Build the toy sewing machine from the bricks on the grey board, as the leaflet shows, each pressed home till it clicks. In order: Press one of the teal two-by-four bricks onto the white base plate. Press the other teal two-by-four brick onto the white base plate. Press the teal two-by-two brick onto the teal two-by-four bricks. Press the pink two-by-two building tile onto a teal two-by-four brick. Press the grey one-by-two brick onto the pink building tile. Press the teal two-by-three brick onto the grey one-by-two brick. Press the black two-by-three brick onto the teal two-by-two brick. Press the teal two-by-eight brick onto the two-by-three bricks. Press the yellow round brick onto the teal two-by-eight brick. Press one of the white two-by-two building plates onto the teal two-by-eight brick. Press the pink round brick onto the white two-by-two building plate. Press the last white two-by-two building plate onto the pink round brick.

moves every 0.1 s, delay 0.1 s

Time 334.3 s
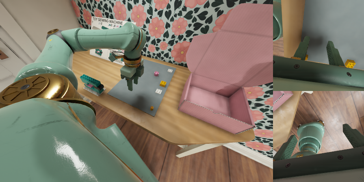C549 R603552245500600499566499425110e611511174 L500583329500600501548500587042e430537346 E549549

L537509466
L532511470
L527513475
L518514484
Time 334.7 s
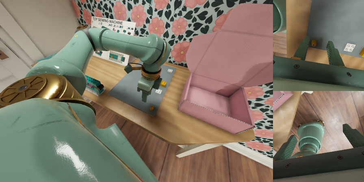C549 R603552245500600499566499425110e611511174 L517588314499600500548500588042e458537352 E549549

L510514491
L504509496
hold
hold
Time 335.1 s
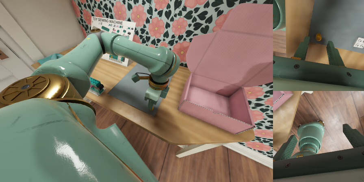C549 R604552245500600499566499425110e611511174 L521593310499600500548500588042e462539352 E549549

hold
L500509500501500499488
L501519500501501498500
L501521499
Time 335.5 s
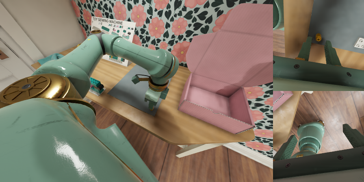C549 R604552245500600499566499425110e611511174 L521597310501600501548499588030e462542352 E549549

L500517499
L499511499
L499505500
L500502500
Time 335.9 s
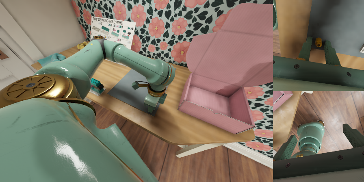C549 R604552245500600499566499425110e611511174 L521602310501600501549499587030e462545352 E549549

hold
hold
L499499500500500500477
hold
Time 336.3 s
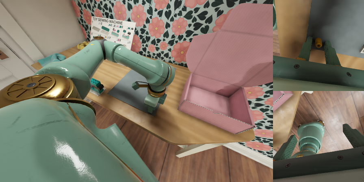C549 R604552245500600499566499425110e611511174 L521602310501600501548499587028e462546352 E549549

hold
hold
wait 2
L500488500
L498475501
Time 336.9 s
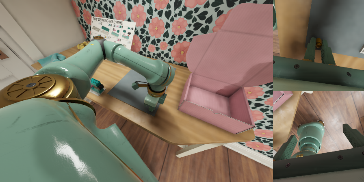C549 R604552245500600499566499425110e611511174 L521602310501600501548499587014e461546352 E549549

L489465508
L479462516
L470468524
L464477530
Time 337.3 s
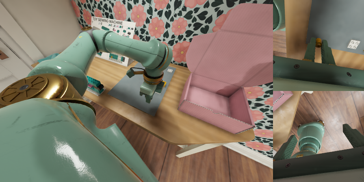C549 R604552245500600499566499425110e611511174 L514586317502600501548498587014e449536351 E549549

L461485532
L460490533
L458493533
L456494531
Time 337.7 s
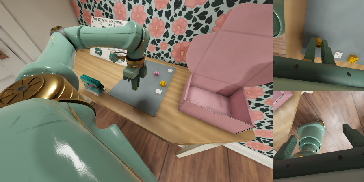C549 R604552245500600499566499425110e611511174 L499581329502600500549499587014e431536347 E549549

L454494529
L453494526
L452494523
L450494520
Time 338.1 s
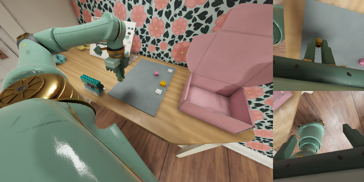C549 R604552245500600499566499425110e611511174 L477578341502600500549499587014e406538331 E549549

L449494517e467506464
L447494515e472510464
L447494512e474509463
L447495509e477501462
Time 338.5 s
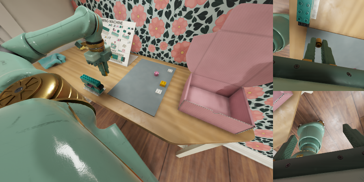C549 R604552245500600499566499425110e611511174 L455576348502600501549499587014e393541315 E549549

L446497508500499502500e479493461
L446499507e483495463
L452503506e487498468
L461508505e491502475
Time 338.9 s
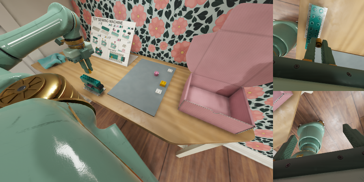C549 R603552245500600499566499425110e611511174 L434575351501600500548499588014e385540300 E549549

L473512503
L485514502
L494509501
L498503500
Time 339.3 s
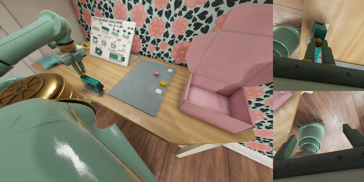C549 R603552245500600499566499425110e611511174 L426580352500600500548500588014e384543295 E549549

hold
hold
L499502497
L498504495
L498503496
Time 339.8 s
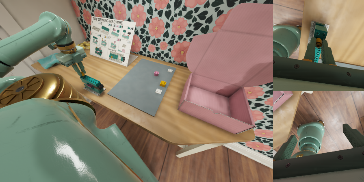C549 R603552245500600499566499425110e611511174 L426581351500600500548500588014e384543294 E549549

L499502498
L500503499
L500504500
L500505500
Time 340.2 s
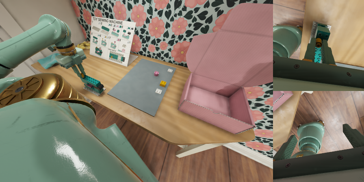C549 R603552245500600499566499425110e611511174 L426582350500600500548500588014e384544293 E549549

L500505500
L500504500
hold
L500503500
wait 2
L500502500
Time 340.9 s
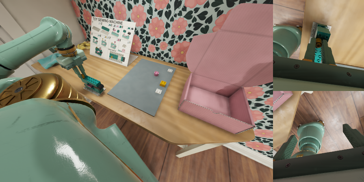C549 R603552245500600499566499425110e611511174 L426583351500600501548499588014e384545293 E549549

L500501500500500500510
L500500500
L499500500500500500507
L499499499
L500497499500500500529
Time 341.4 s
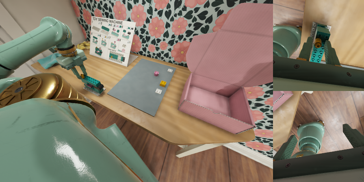C549 R603552245500600499566499425110e611511174 L426584350500600501548499588029e384545293 E549549

L501488500
L504479499500501500500e500488504
L516474497e503484512
L530474494500502500500
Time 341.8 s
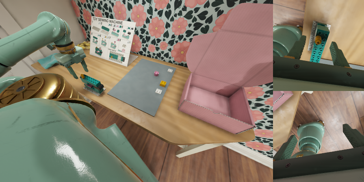C549 R604552245500600499566499425110e611511174 L427578350500600501548499588058e384540295 E549549

L540482493499502500500
L545490492499502500500
L547496491e515492533
L548499490500502499500e519497536
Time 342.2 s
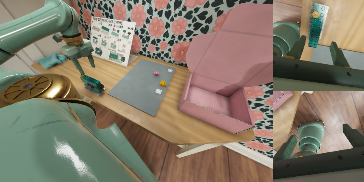C549 R604552245500600499566499425110e611511174 L442571348500600500550500586058e387534304 E549549

L548500491500502499500e522498538
L546500491500502500500e525500539
L542500492500502500500
L536500494
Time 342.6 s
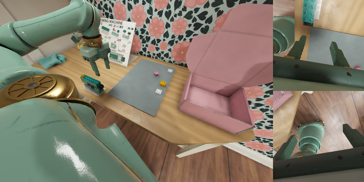C549 R604552245500600499566499425110e611511174 L464571343499600501553500585058e399533324 E549549

L528500495499501499500
L519500496
L510500498
L503500499
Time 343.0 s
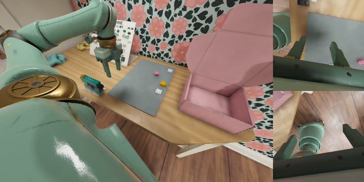C549 R603552245500600499566499425110e611511174 L475571342500600500554501584058e406534331 E549549

hold
hold
hold
B503497503
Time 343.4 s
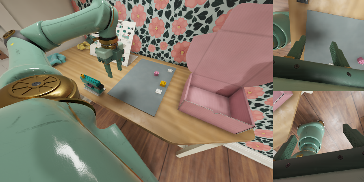C549 R603552245500600499566499425110e611511174 L475571341500600500554500584058e406534331 E549549

B508493509
B514488515
B518483520
B522480524
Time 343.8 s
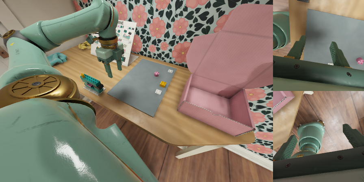C549 R604552245500600499566499425110e613511175 L476571341500600500554500584058e407534330 E549549

L500499499 B524479526
B525478527
B525478526
B523480524
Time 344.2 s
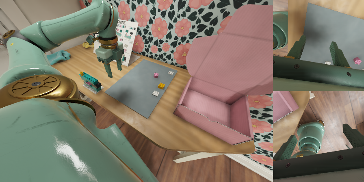C549 R604552245500600499566499425110e614511175 L475571341500600500554500584058e407534330 E549549

B519483521
B514487516
B508493509
hold
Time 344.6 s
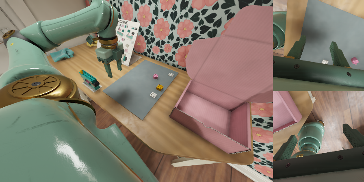C549 R603552245500600499566499425110e611511174 L475571341500600500554500584058e406534331 E549549

hold
hold
hold
L512503497
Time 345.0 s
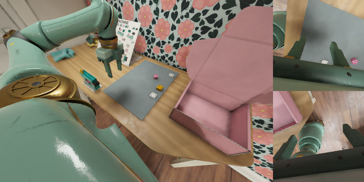C549 R603552245500600499566499425110e611511174 L475571341500600500554500584058e406534331 E549549

L526508495500501500500
L540512493500502500500
L549515491500502500500
L553516490500503500500
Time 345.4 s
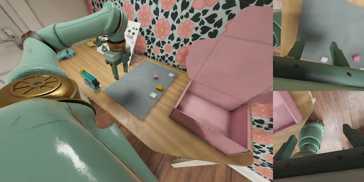C549 R604552245500600499566499425110e611511174 L486574340500600499555501583058e416537339 E549549

L554516490
L553517490501502499500
L552519490501502499500
L545520491500502499500
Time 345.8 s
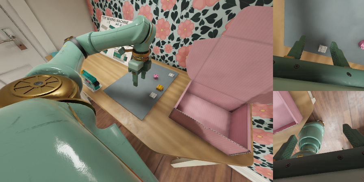C549 R603552245500600499566499425110e611511174 L508581336499600500558501582058e440545349 E549549

L536520493500502499500
L524519496
L514516498501501499500
L506509499
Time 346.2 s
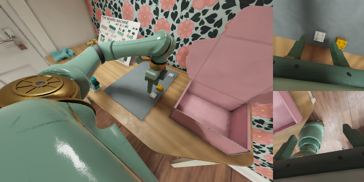C549 R603552245500600499566499425110e611511174 L525591333499600500560501580058e457553351 E549549

L501503499
hold
hold
L500515499500500499488
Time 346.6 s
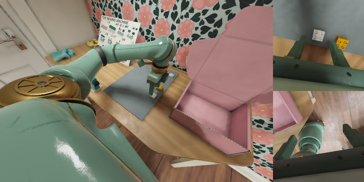C549 R603552245500600499566499425110e611511174 L526592333500600500560500580058e458554350 E549549

L500529499
L499527499
L499517500
L500508500
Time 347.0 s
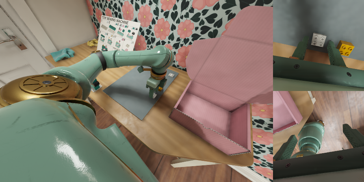C549 R603552245500600499566499425110e611511174 L526602332500600500560500580046e456561349 E549549

L500503499
hold
hold
L499500500500500499474
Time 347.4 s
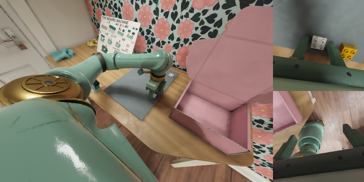C549 R603552245500600499566499425110e611511174 L526604332500600500560500580046e456561349 E549549

hold
hold
L500499500
hold
hold
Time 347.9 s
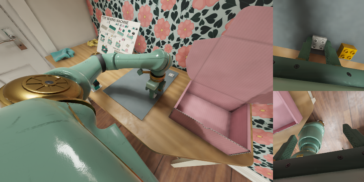C549 R603552245500600499566499425110e611511174 L526604332501600500560499580031e455562349 E549549

hold
L499487500
L497474501
L487464504
L476461508500501501500
